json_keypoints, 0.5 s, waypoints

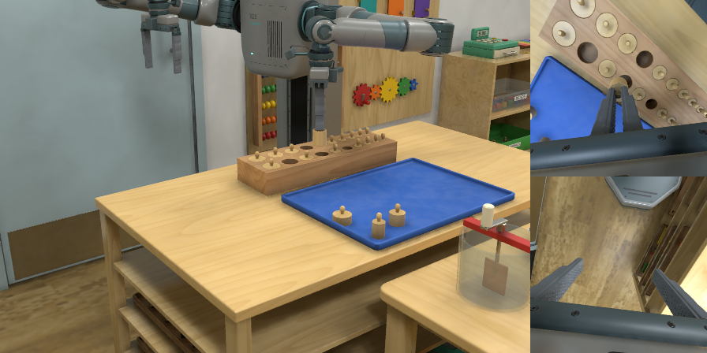R 511 -109 1017, 0 0 -100, 0 100 0, 128. L 458 480 918, 1 1 -100, -85 -53 -1, 11. Base. Camera 1883 1525 1432, -70 -62 -35, -66 76 -1
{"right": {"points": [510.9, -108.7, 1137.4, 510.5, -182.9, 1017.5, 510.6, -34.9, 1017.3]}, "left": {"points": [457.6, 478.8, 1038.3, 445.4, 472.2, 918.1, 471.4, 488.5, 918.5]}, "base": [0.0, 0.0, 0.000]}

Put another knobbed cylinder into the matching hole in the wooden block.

{"right": {"points": [511.0, -108.9, 1137.2, 510.9, -182.9, 1017.2, 510.9, -34.9, 1017.2]}, "left": {"points": [425.9, 410.0, 1032.8, 417.6, 404.5, 912.8, 434.6, 415.0, 912.8]}, "base": [0.3, 0.0, 0.000]}
